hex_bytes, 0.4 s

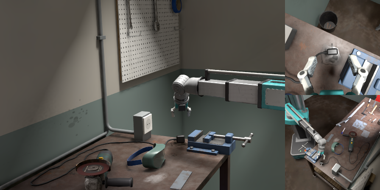R 161 477 1725, 1 85 52, 100 -1 -1, 60. Camera 618, -1 21 98, 100 4 0

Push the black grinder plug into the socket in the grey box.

71D7FC96F8007EE80125B
